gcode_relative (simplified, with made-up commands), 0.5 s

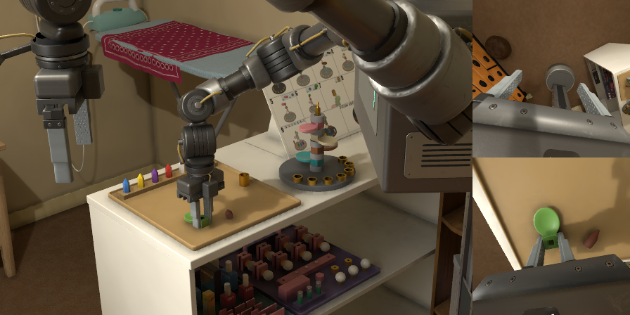R 451 -451 802, 1 0 -100, -71 -70 -1, 26. L 547 286 1301, 0 0 -100, 0 -100 0, 110. Camera 310 1188 1688, 3 -91 -40, -100 -2 -3

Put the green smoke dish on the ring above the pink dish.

T1 G91 G1 X-31.3 Y-29.7 Z48.7 A-0.1 B0.0 C-0.5 S1.2
